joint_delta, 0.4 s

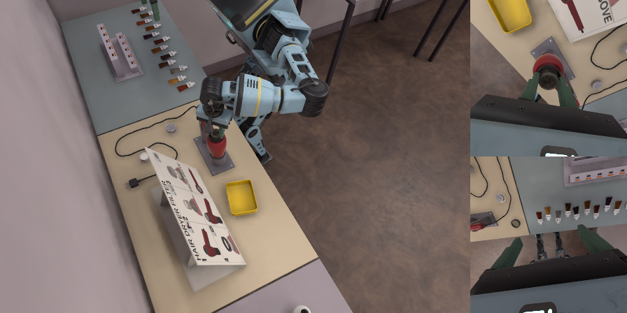R joints 155 26 -89 96 -55 103 -106, 422 -92 385, 0 0 -100, 0 -100 0, 110. L joints 145 75 -107 111 100 -96 73, 439 413 195, 0 -1 -100, 61 -80 0, 36. Torso joints 391. Base. Camera 748 1063 1165, -27 -46 -84, -85 52 -1

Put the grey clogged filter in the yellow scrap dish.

L512496515489513475491495 B500500500
